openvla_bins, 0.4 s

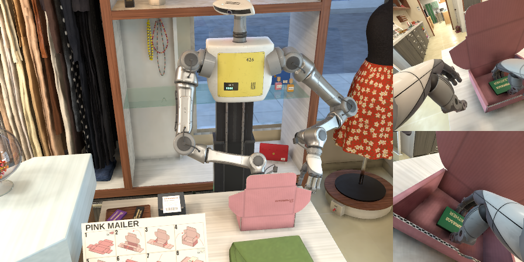R 297 365 1704, 3 89 45, 8 45 -89, 52, tips 13 15 134, 25 83 136, 6 84 135, -11 84 131. L 462 244 1686, -32 86 40, -14 -46 87, 49, tips 13 -18 134, 25 -84 135, 7 -84 135, -12 -85 132. Base. Camera 1118, -3 -89 -45

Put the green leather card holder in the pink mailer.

128 128 128 128 128 128 134 126 104 133 129 142 130 128 136 130 128 132 129 128 128 128 128 128 128 122 128 128 128 128 128 128 128 128 128 128 128 128 128 128 128
